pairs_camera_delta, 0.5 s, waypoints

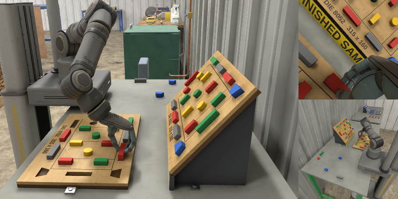R -73 135 782, 3 94 33, 100 -1 -6, 10, tips 13 26 104, 19 48 105, 4 49 105. Base. Camera 433, -1 -94 -34

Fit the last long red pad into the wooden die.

position x=+0 y=+11 z=+5 rotation rx=+0.5 ry=-0.3 rz=+0.7 grip=-10 thumb thumb_x=+3 thumb_y=+15 thumb_z=-5 index index_x=-1 index_y=-9 index_z=-4 middle middle_x=+0 middle_y=-5 middle_z=-2 | base forward=+0 left=+0 turn_left=+0.0
